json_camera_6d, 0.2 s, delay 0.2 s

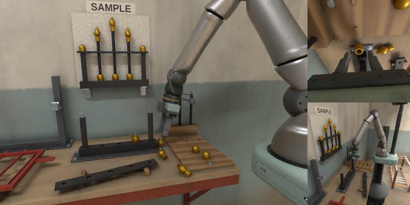R 40 116 715, -23 96 14, 22 19 -96, 45. Base. Camera 312, -1 -98 -19
{"arm": {"position": [0.040, 0.116, 0.715], "rotation": [0.949, 0.186, 0.255, 0.220, 0.186, -0.957], "gripper": 0.045}, "base": [0.000, 0.000, 0.000]}

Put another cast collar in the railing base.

{"arm": {"position": [0.030, 0.147, 0.719], "rotation": [0.951, 0.180, 0.252, 0.220, 0.183, -0.958], "gripper": 0.045}, "base": [0.000, 0.000, 0.000]}
